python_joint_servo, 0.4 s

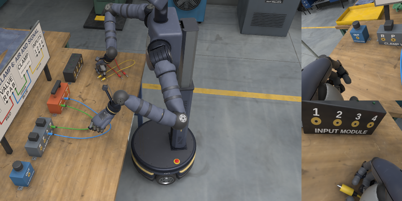R joints 79 36 -121 119 -146 80 -25, 441 -149 13, 8 27 -96, 65 -74 -16, 11, tips 17 28 107, 17 66 108, 6 43 74, -10 40 66, -22 39 59. L joints -24 54 44 127 52 -84 46, 401 480 217, 14 -19 -97, -82 -57 -1, 14, tips 17 -26 106, 17 -68 108, 6 -44 74, -10 -40 66, -22 -39 59. Torso joints 787. Base. Camera 218 1435 1366, -5 -70 -72, -100 8 0
right.servo_j([1.372, 0.633, -2.111, 2.073, -2.543, 1.398, -0.434])
right.gripper.move(0.011)
right.move_thumb(0.017, 0.028, 0.107)
right.move_index(0.017, 0.066, 0.108)
right.move_middle(0.006, 0.043, 0.074)
right.move_ring(-0.010, 0.040, 0.066)
right.move_little(-0.022, 0.039, 0.059)
left.servo_j([-0.424, 0.942, 0.772, 2.214, 0.916, -1.466, 0.809])
left.gripper.move(0.014)
left.move_thumb(0.017, -0.026, 0.106)
left.move_index(0.017, -0.068, 0.108)
left.move_middle(0.006, -0.044, 0.074)
left.move_ring(-0.010, -0.040, 0.066)
left.move_little(-0.022, -0.039, 0.059)
torso.move(0.787)
base.move(0.000, 0.000, 0.000)

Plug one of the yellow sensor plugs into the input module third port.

right.servo_j([1.335, 0.597, -2.136, 2.025, -2.616, 1.420, -0.412])
right.move_thumb(0.017, 0.030, 0.107)
right.move_index(0.018, 0.064, 0.108)
right.move_ring(-0.010, 0.041, 0.066)
right.move_little(-0.021, 0.039, 0.059)
left.servo_j([-0.423, 0.943, 0.769, 2.212, 0.916, -1.464, 0.809])
left.gripper.move(0.015)
